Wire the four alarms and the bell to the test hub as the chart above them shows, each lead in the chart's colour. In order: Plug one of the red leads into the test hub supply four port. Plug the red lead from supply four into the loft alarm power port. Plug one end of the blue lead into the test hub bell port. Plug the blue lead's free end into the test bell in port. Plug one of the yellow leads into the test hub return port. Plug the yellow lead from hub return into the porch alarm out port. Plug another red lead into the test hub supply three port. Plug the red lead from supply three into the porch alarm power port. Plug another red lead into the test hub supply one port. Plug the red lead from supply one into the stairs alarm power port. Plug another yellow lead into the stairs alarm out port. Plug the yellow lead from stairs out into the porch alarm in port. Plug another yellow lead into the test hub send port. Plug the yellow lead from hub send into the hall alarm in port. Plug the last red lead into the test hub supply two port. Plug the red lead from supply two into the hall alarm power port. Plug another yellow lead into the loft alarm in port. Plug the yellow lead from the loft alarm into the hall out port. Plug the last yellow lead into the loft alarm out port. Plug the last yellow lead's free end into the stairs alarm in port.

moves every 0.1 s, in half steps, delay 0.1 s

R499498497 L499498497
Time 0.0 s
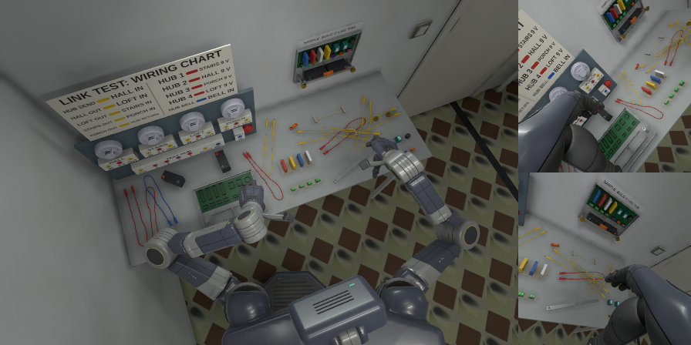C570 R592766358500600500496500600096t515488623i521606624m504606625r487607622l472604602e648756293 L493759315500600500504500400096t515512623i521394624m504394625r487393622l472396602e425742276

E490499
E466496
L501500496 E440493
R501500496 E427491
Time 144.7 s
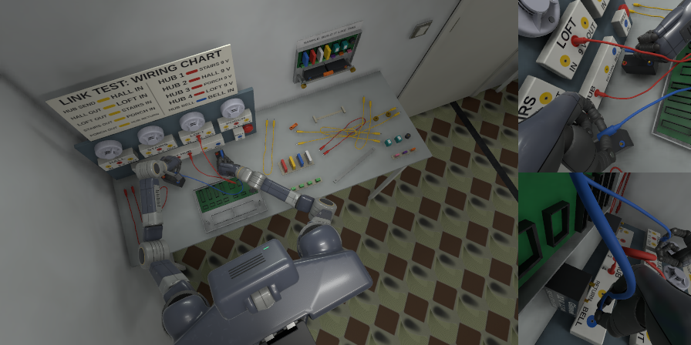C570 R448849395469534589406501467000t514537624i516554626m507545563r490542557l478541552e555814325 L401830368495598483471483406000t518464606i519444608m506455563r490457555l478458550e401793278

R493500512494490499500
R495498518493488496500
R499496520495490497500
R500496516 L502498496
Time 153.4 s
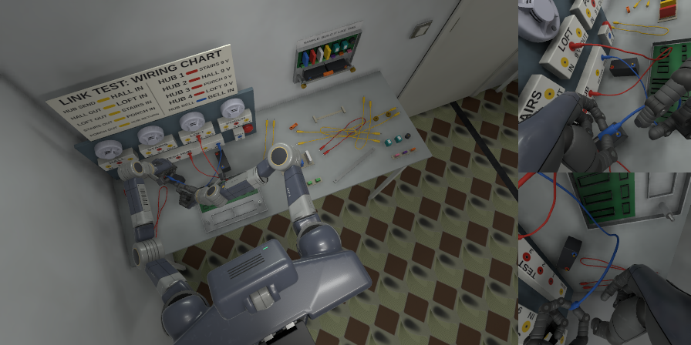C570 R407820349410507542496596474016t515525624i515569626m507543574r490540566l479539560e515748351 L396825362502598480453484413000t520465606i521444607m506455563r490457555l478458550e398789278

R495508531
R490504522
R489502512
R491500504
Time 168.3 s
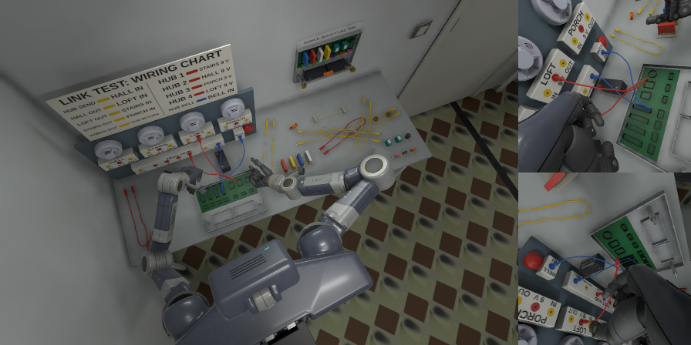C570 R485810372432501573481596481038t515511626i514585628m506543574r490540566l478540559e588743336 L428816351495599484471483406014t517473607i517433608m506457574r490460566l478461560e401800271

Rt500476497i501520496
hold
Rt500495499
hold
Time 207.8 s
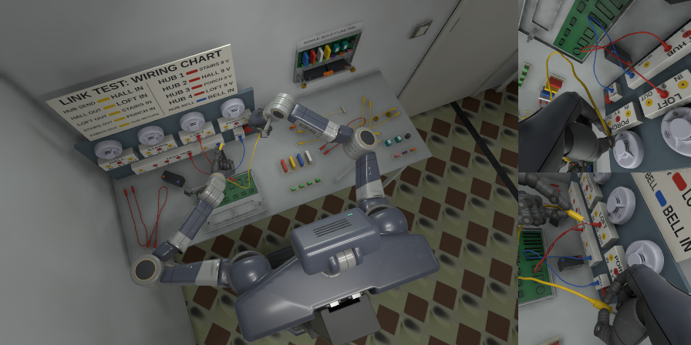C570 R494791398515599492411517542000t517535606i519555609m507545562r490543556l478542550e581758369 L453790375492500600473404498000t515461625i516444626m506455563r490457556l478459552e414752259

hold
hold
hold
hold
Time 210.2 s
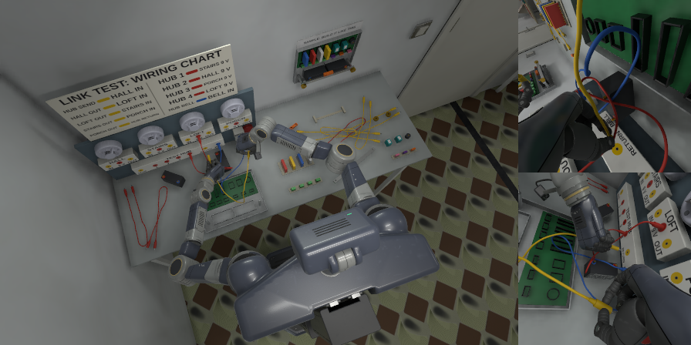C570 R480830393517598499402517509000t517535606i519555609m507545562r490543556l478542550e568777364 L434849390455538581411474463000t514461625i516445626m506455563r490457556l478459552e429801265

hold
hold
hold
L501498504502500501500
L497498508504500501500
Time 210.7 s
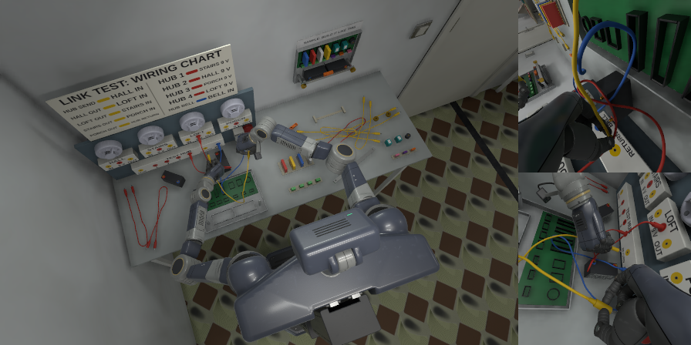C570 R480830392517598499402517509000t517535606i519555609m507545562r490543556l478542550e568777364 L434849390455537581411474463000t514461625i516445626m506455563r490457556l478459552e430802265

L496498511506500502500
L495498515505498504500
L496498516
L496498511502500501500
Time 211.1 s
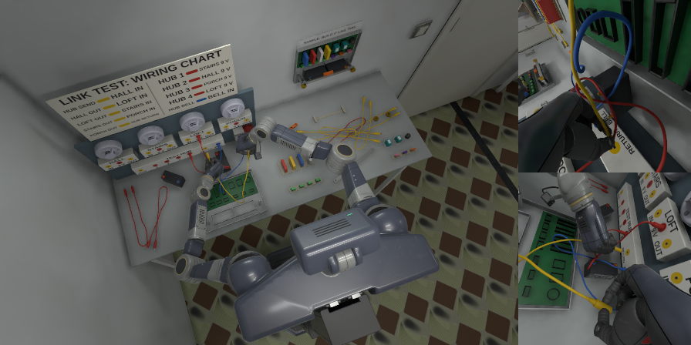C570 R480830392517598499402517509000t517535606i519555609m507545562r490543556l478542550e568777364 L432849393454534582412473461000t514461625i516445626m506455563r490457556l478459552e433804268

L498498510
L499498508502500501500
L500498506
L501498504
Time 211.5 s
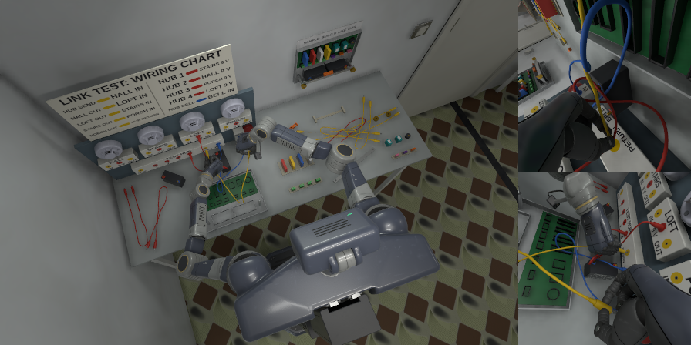C570 R480830393517598499402517509000t517535606i519555609m507545562r490543556l478542550e568777364 L431849395454533582412474461000t515461625i516445626m506455563r490457556l478459552e434806269

hold
hold
L498496506
L497496508
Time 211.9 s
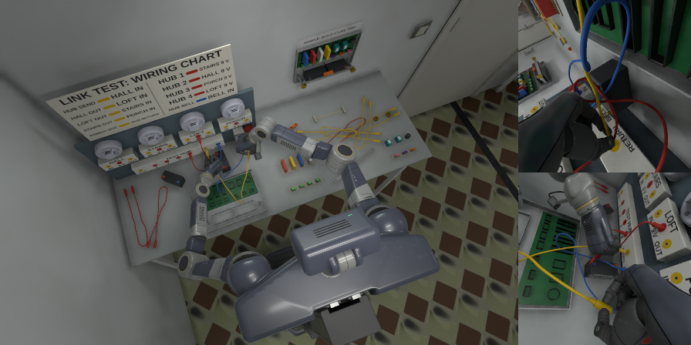C570 R480830392517598499402517509000t517535606i519555609m507545562r490543556l478542550e568777363 L431849396454533583412474461000t515461625i517445626m506455563r490457556l478459552e434806270

L495496513
L494494517
L491494520
L490496522
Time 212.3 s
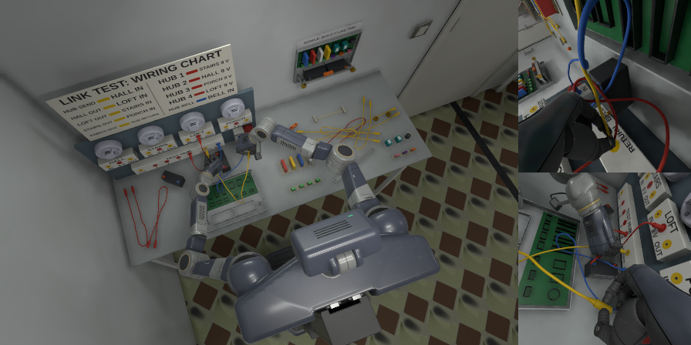C570 R480830392517598499402517509000t517535606i519555609m507545562r490543556l478542550e568777363 L431849397454533583411474462000t515462625i517445626m506455563r490457556l478459552e435806271

L490494522
L497496514t500494498i500505498m500500501
L500494506t500497499i500503499m500500502r500501501l500500501
L501496503m500500503r500501502l501501502
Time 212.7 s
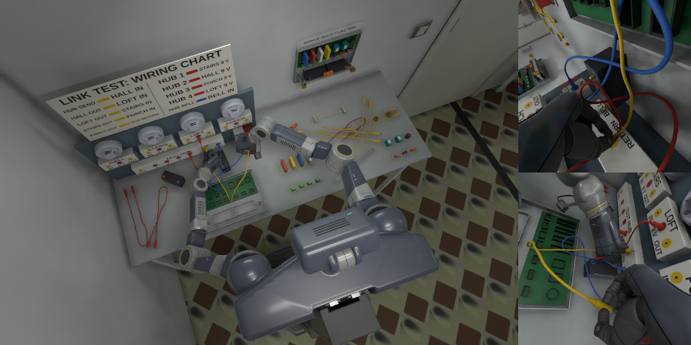C570 R479830393517598499402517509000t517535606i519555609m507545562r490543556l478542550e568777364 L429849402454533582412474461000t515458624i517448625m506455564r490457556l478459552e435806275

Rt501512494i503486490 Lm500501503r500501503
L502498501l501501502
Lm500500502
Lm500500501r500500501
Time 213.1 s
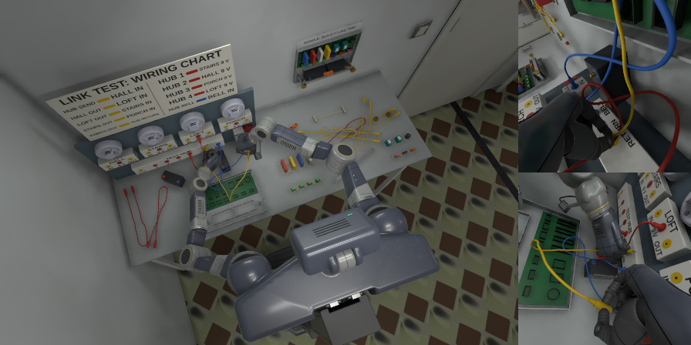C570 R480830393517598499402517509000t517535606i519555609m507545562r490543556l478542550e568777364 L429849402454533583412474461000t515459624i517448625m506456567r490458559l479460554e436806276

hold
R503498497
L503498497e494494504
L506498489e493494495
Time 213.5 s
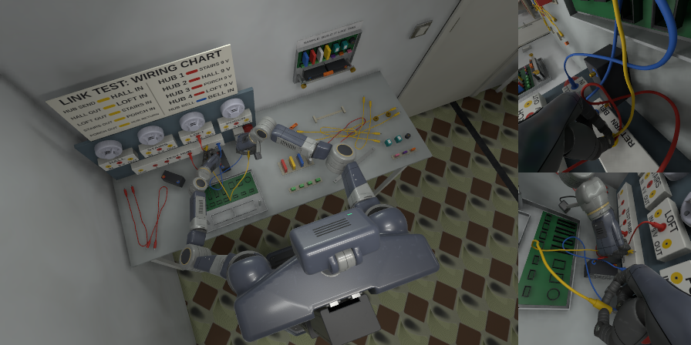C570 R480830392517598499402517509000t517535606i519555609m507545562r490543556l478542550e568777364 L429849402454533583412474461000t515459624i517448625m506456568r490458560l479460555e435805276

L508498484
L508498484
L506500489
hold
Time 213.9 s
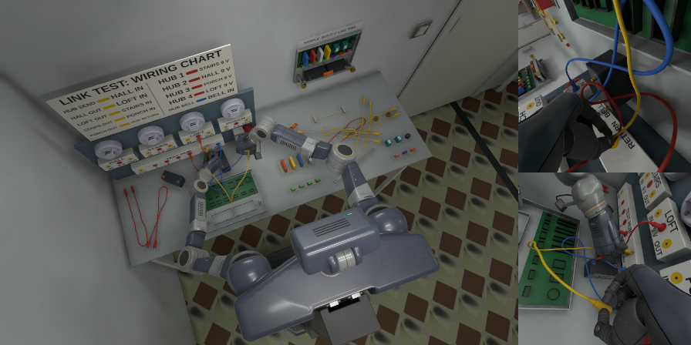C570 R480830392517598499402517509000t517535606i519555609m507545562r490543556l478542550e568777364 L430849399454533583412474461000t515459624i517448625m506456568r490458560l479460555e434805273

L503498497
hold
hold
hold
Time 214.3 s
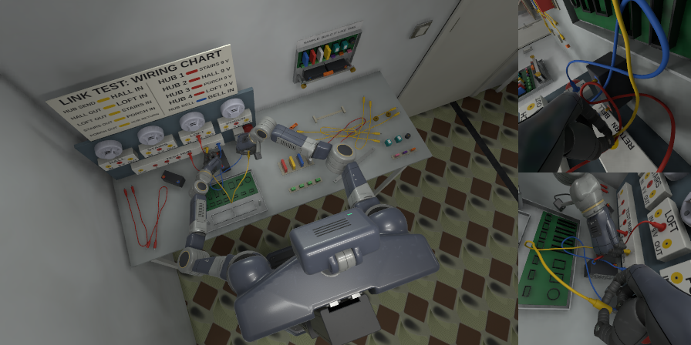C570 R480830392517598499402517509000t517535606i519555609m507545562r490543556l478542550e568777364 L430849399454533582412474461000t515459624i517448625m506456568r490458560l479460555e434805273

Lt501495499
L503496499
hold
Lt501495498
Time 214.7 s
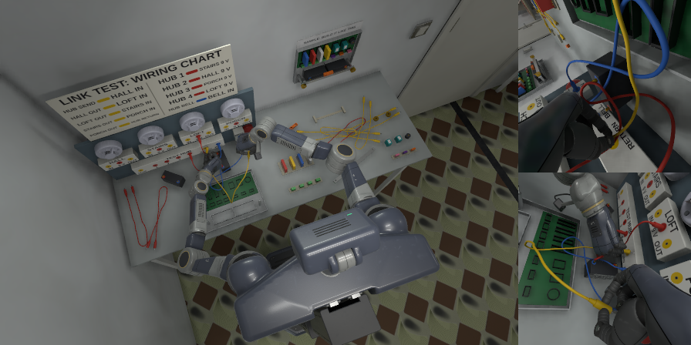C570 R480830392517598499402517509000t517535606i519555609m507545562r490543556l478542550e568777364 L430849399454533582412474461000t515459625i517448625m506456568r490458560l479460555e434805273

Lt501496498
hold
hold
hold
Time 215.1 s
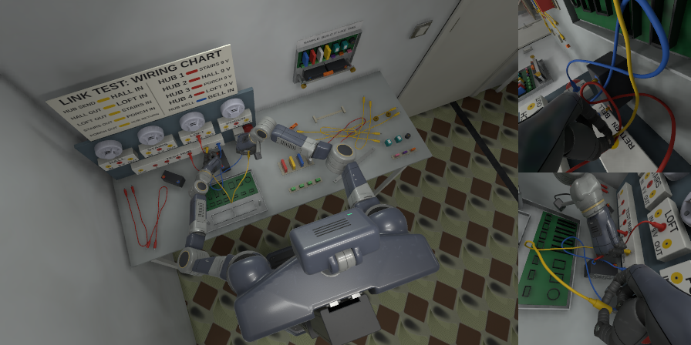C570 R480830392517598499402517509000t517535606i519555609m507545562r490543556l478542550e568777364 L430849399454533583412474461000t515459624i517448625m506456568r490458560l479460555e434805273

L503500497t501494498i501505498
L504502495t501493498i501506498m500500499r500500499l500500499
L505506491i501507498m500500498l500499499
L506508489r500499498l500499498
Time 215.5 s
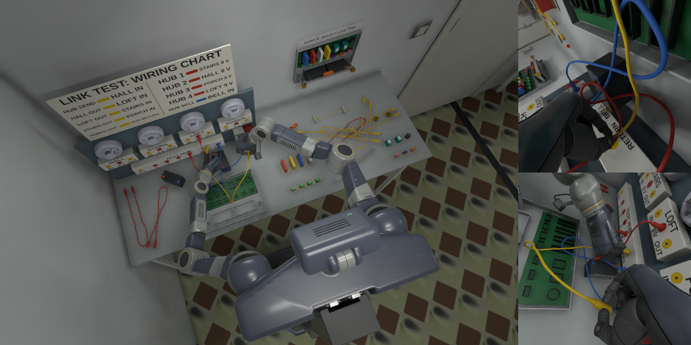C570 R480830392517598499402517509000t517535606i519555609m507545562r490543556l478542550e568777364 L430850398454533583412474461000t515459624i517448625m506456567r490458560l479460554e435806272

L506502483t501493498m500499498
L507494475t501492498r500499498
L507484464
L505474457i501507497m500500499l500500499e476480461
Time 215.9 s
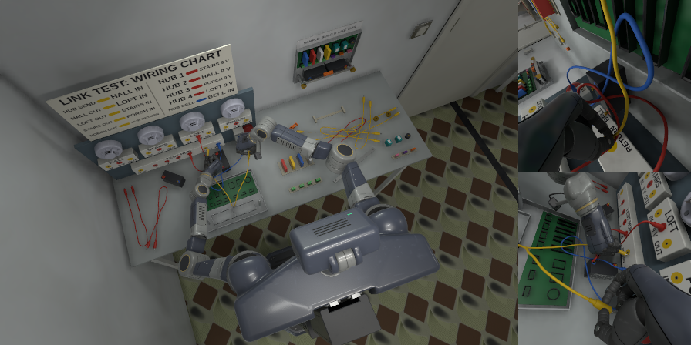C570 R480830392517598499402517509000t517535606i519555609m507545562r490543556l478542550e568777364 L431850395454533582412474461000t514459624i517449625m506455565r490457558l478459553e435807269

L502460452t501491497i501508497e468466459
L501450451m500500499
L499438449
L496430447l500499500
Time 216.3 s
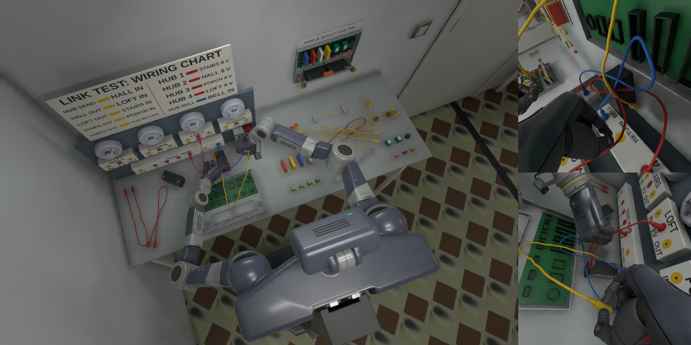C570 R480830392517598499402517509000t517535606i519555609m507545562r490543556l478542550e568777364 L431841384454533583412474461000t514458624i517448625m506455564r490457557l478459552e427798255

L496428447500502506500e468440454
L497434448498506516500e470434459
L501446449495512532500e477438464
L505458451493516549500e486452467
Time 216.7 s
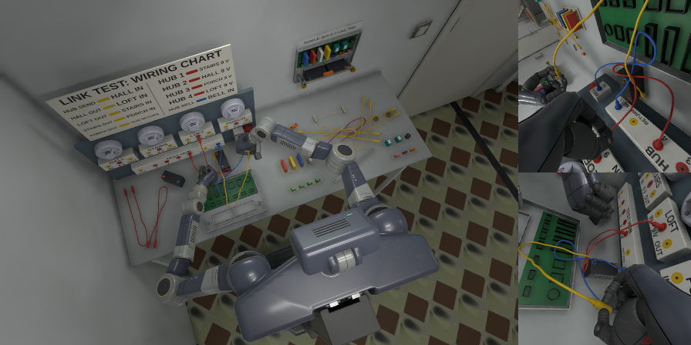C570 R480830392517598499402518509000t517535606i519555609m507545562r490543556l478542550e568777364 L430828373454531583413468463000t514458624i517448625m506455564r490457557l478458552e422787247

L507466451492518557500t501496499i501504499m500500501l501501500e494468468
L506468453493520561500m500501502r500501502l501501501e501478468
L506468453492520563500i501504499m500501503l501501502
L506468453492520563500t501496498r500501502
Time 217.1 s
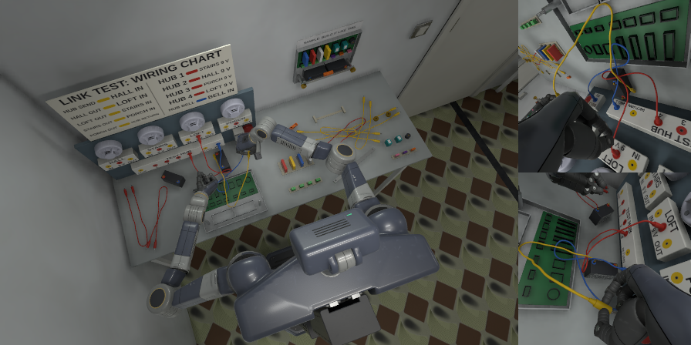C570 R480830392517598499402517509000t517535606i519555609m507545562r490543556l478542550e568777364 L431818362457514589433429479000t514459625i517448626m506456565r490458558l479459552e421778237

L504470455493520561500m500500502r500500502l500500502
L505472457493520555500
L505476468496514541500
L503484480497508526500
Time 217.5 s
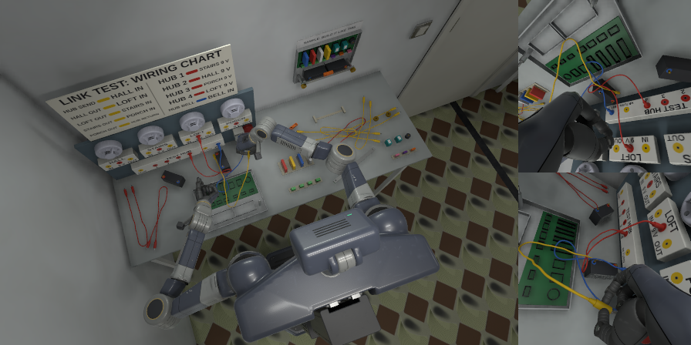C570 R480830392517598499402517509000t517535606i519555609m507545562r490543556l478542550e568777364 L432812352467502594467406491000t514459624i517448626m506456568r490458560l478459555e421771230

L502492490499504515500r500501500
Li501503499l501501500
L504500499500500500500
Rt502511495 Lt501496499
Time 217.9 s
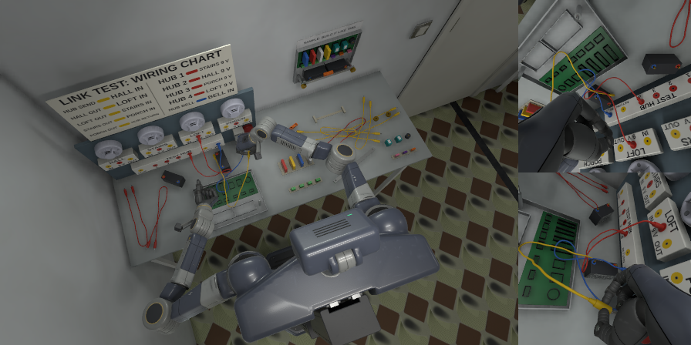C570 R480830392517598499402517509000t517535606i519555609m507545562r490543556l478542550e568777364 L432810351470500595476403492000t515459624i517448626m506456568r490459560l479460555e422771229

Li500503499
R503496499499500502500 L501498496
R500482500502504507500 L493498491t500501499i499498500m500500502r500500501l500500501
R496464501506508513500e521492507 L483498481t500510500i498489501m500500505r500501503l500500502
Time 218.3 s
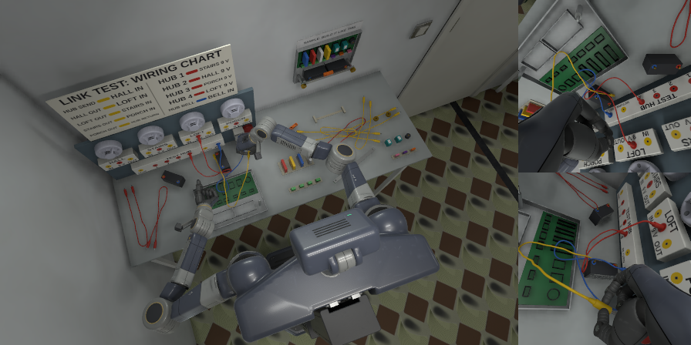C570 R479830393516599498402516509000t518535606i519555609m507545562r490543556l478542550e569777364 L431810350470500595475403493000t515460624i517448626m506456568r490459560l479460555e422770228

R487438500510514525500e534490512 L465498466t500516500i498482501m500500506r500502503
R480414501513520534500e543492511 L449498454i499485500r500501503l500500502
R478402503515524540500e542494509 L442498447i499491499l500500502
R476398502515524540500e534494506 L446498451r500500502
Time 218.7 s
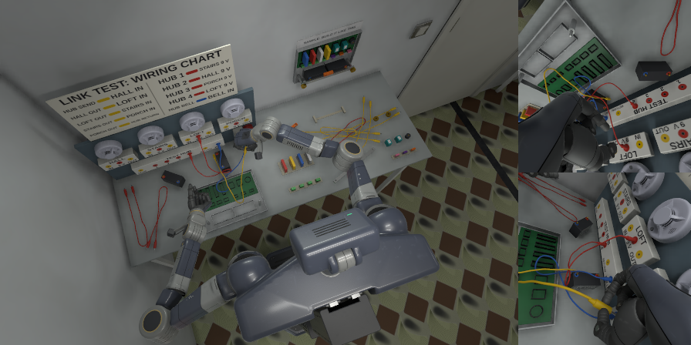C570 R476817393500600505402499520000t518535606i519555609m507545562r490543556l478542550e576776366 L424810344469500595475403493013t515473624i515433626m506456574r491461564l479460557e423760222

R476398502517524542500e524496504 L458498464r500500502l500500502
R475398504517526542500 L474498478r500499501
R475398504517526542500 L489500490
R474400501517524542500 Lt500499500l500501501
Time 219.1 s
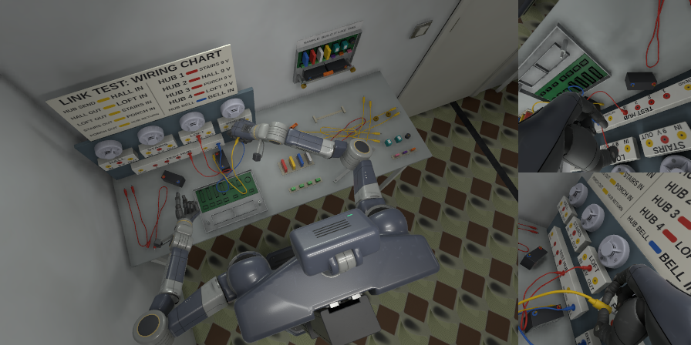C570 R469795395471594520413466536000t518535606i519555609m507545562r490543556l478542550e582775367 L414810336470500595475403492018t515476624i515430625m506456574r491460566l479460559e425743220

R472402501515524540500 L503498497
R474404501516524538500e465514492
R481412500514518533500e470508494
R487422500509512522500e472496496
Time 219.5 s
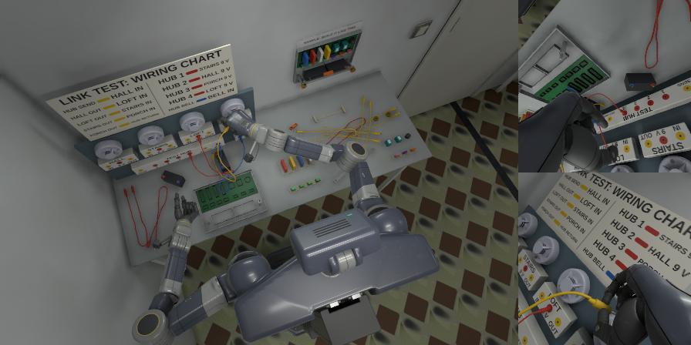C570 R461769396449576540438435544000t518535606i519555609m507545562r490543556l478542550e576778365 L414810335470500595475403492017t515475624i515430625m506456574r491460566l478461560e426742220

R496434501504508512500e478478503
R502442501e487470506
R504446499 L503498499
R503444499
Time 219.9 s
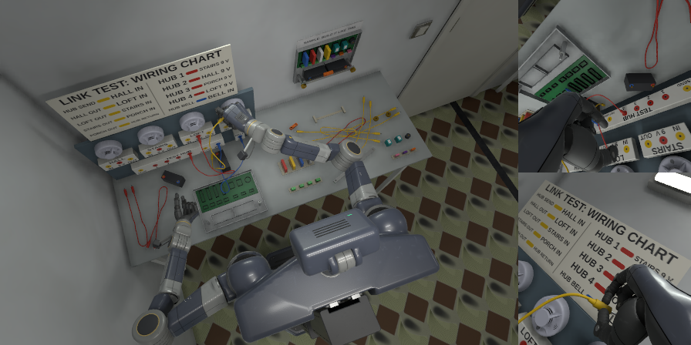C570 R459757397445571544445429545000t518535606i519555609m507545562r490543556l478542550e573774366 L414810335470500595475403493017t515475624i515430625m506456574r491460566l478461560e426742220

R503444499
R503444497
R505444498
R505444498e490456503
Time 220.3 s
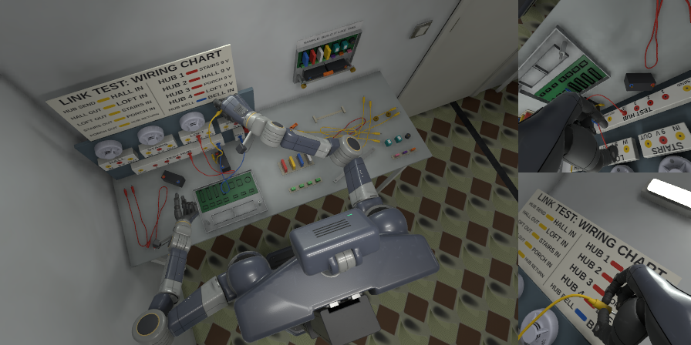C570 R459743397445571544445429545000t518535606i519555609m507545562r490543556l478542550e570764367 L413810335470500595475403493017t515475624i515430625m506456574r491460566l478461560e426742221

R504444499
R504444499
R503444497
R503444497
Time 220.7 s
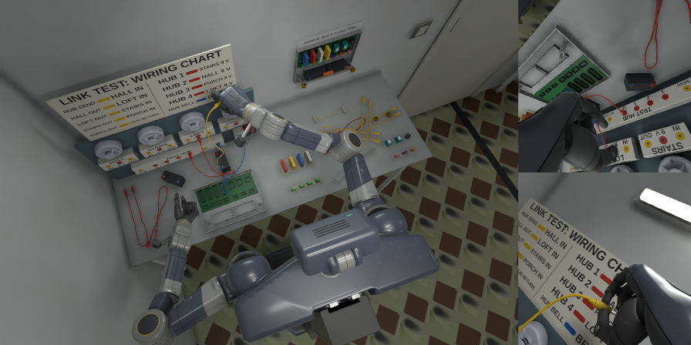C570 R459733397445571544445430545000t518535606i519555609m507545562r490543556l478542550e569757367 L413810335470500595475403493017t515475624i515430625m506456574r491460566l478461560e426742221

R504446499
R504450499e493464495
R503462497
R505474498
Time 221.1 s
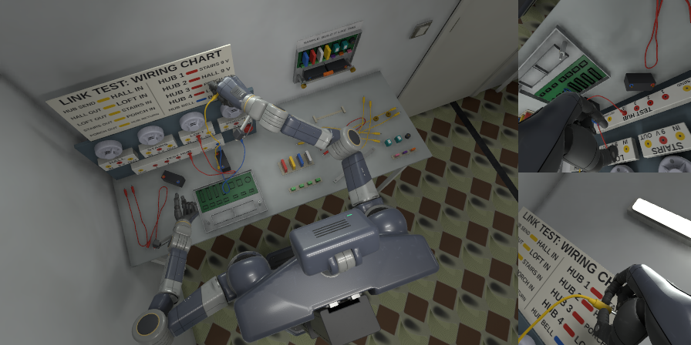C570 R459720397445571544445429545000t518535606i519555609m507545562r490543556l478542550e566748366 L413810336470500595475403492017t515475624i515430625m506456574r491460566l478461560e426742221

hold
hold
hold
hold
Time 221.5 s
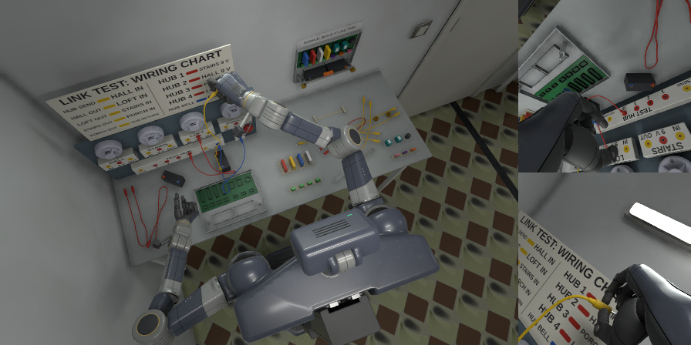C570 R459718397445571544445429545000t518535606i519555609m507545562r490543556l478542550e566747366 L413810335470500595475403493017t515475624i515430625m506456574r491460566l478461560e426742221

hold
hold
hold
hold
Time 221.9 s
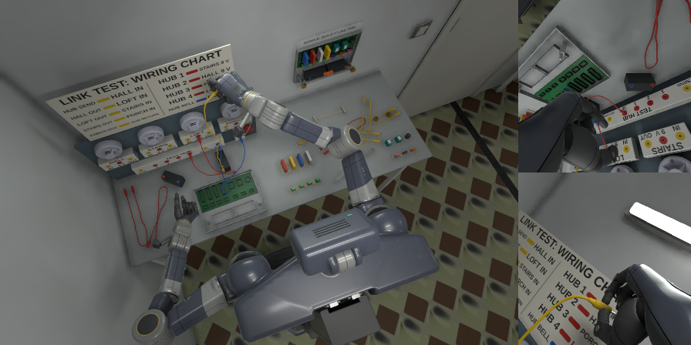C570 R459718397445571544445429545000t518535606i519555609m507545562r490543556l478542550e566747366 L413810335470500595475403493017t515475624i515430625m506456574r491460566l478461560e426742221

hold
hold
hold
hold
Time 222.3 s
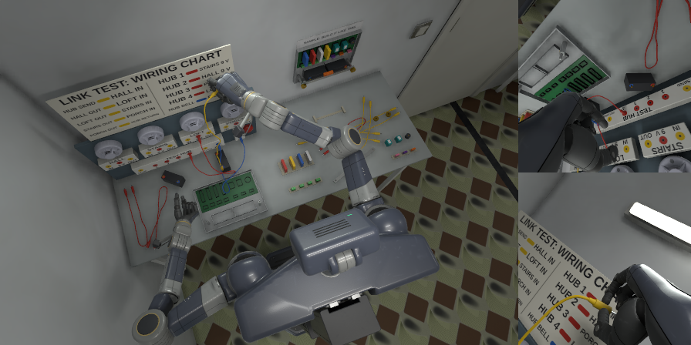C570 R459718397445571544445429545000t518535606i519555609m507545562r490543556l478542550e566747366 L413810335470500595475403493017t515475624i515430625m506456574r491460566l478461560e426742221

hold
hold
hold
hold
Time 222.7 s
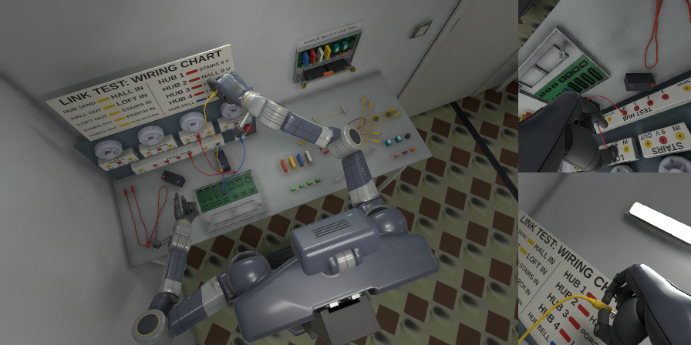C570 R459718397445571544445429545000t518535606i519555609m507545562r490543556l478542550e566747366 L413810335470500595475403493017t515475624i515430625m506456574r491460566l478461560e426742221

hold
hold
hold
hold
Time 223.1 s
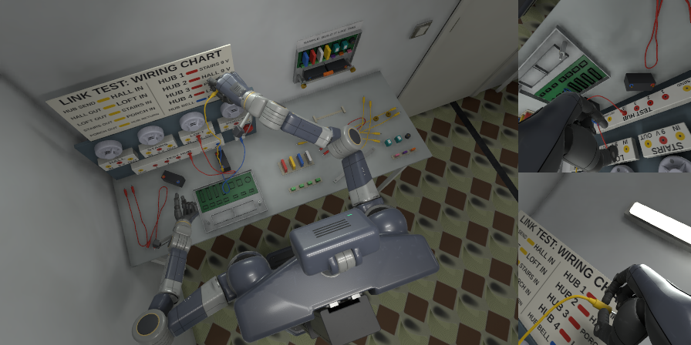C570 R459718397445571544445429545000t518535606i519555609m507545562r490543556l478542550e566747366 L413810335470500595475403493017t515475624i515430625m506456574r491460566l478461560e426742221

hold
R508498501
R514498507
R525498513
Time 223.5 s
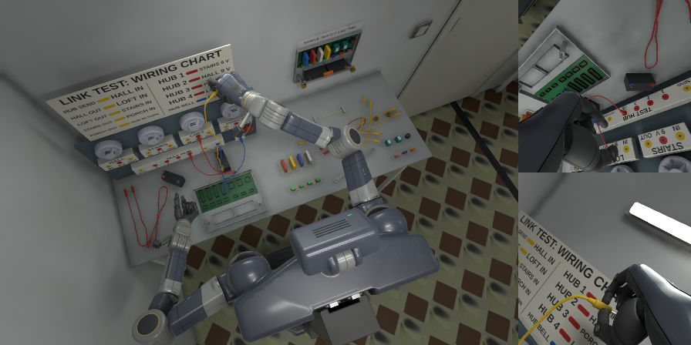C570 R459718397445571544445429545000t518535606i519555609m507545562r490543556l478542550e566747366 L413810335470500595475403493017t515475624i515430625m506456574r491460566l478461560e426742221

R534498519
R539498522
R541496523
R541498523
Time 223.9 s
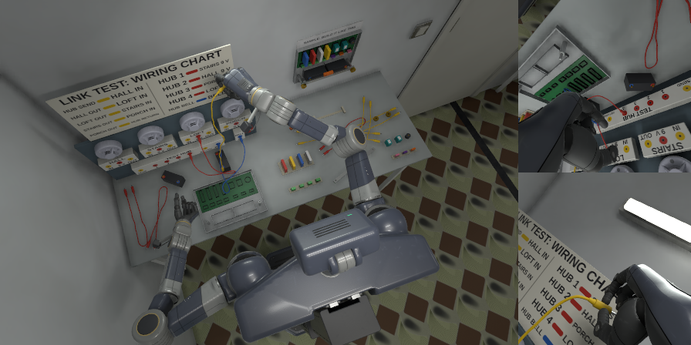C570 R465718401445571544445429545000t518535606i519555609m507545562r490543556l478542550e570749367 L413810336470500595475403493017t515475624i515430625m506456574r491460566l478461560e426742221

R539498522e528506506
R538498524e532500505
R540498525e530502505
R541498523e522506504
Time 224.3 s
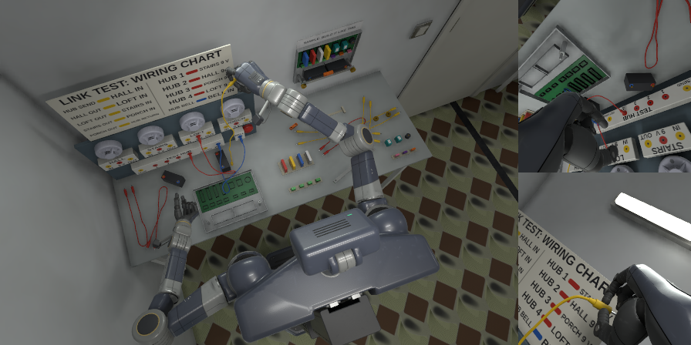C570 R474718408445571544445429545000t518535606i519555609m507545562r490543556l478542550e579750369 L413810335470500595475403493017t515475624i515430625m506456574r491460566l478461560e426742221

R541498523
R540498525
R538498524
R539500522
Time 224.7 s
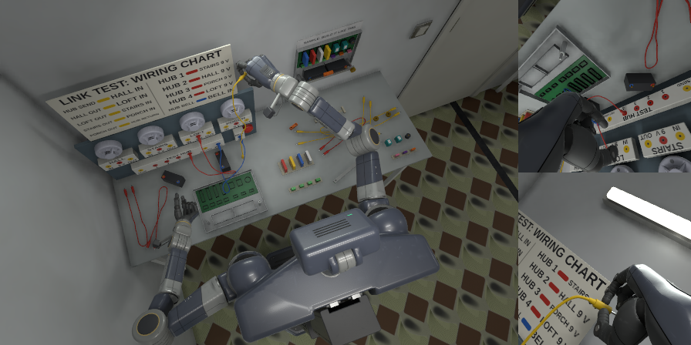C570 R482718414445571544445429545000t518535606i519555609m507545562r490543556l478542550e584752369 L413810335470500595475403493017t515475624i515430625m506456574r491460566l478461560e426742221

R541500523
R541498523
R540498525
R539498522e526502499
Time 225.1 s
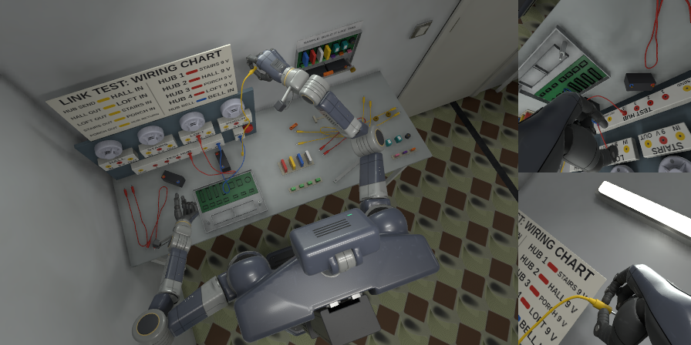C570 R489718419445571544445429545000t518535606i519555609m507545562r490543556l478542550e588754369 L413810335470500595475403493017t515475624i515430625m506456574r491460566l478461560e426742221

R541498523
R541498523503500499500
R540498525
R540498525500500500500
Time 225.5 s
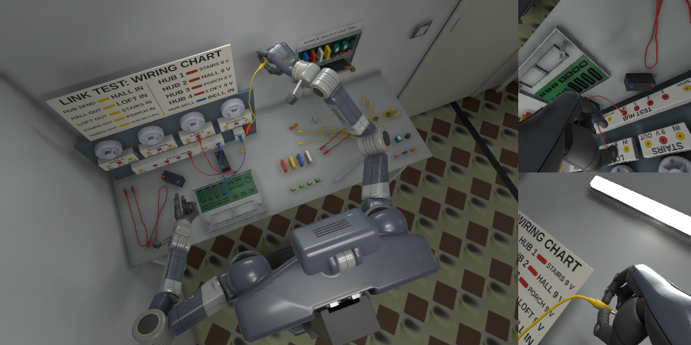C570 R498718425445571545445429544000t518535606i519555609m507545562r490543556l478542550e594755369 L414810335470500595475403493017t515475624i515430625m506456574r491460566l478461560e426742221

R539498522
R539500522
R540500525
R538498524
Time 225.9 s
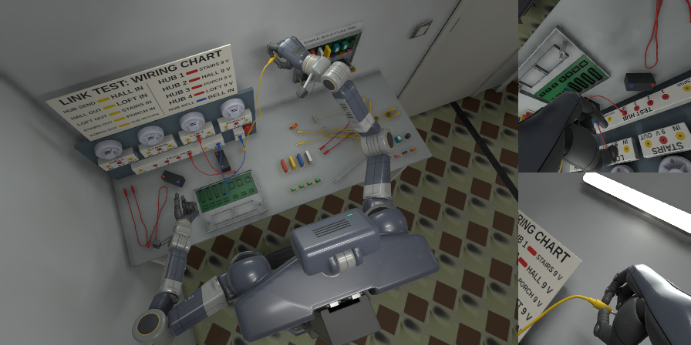C570 R506718430445571545445429544000t518535606i519555609m507545562r490543556l478542550e596756369 L414810336470500595475403493017t515475624i515430625m506456574r491460566l478461560e426742221

R539498522
R539500522
R535502521e513498498
R527510514
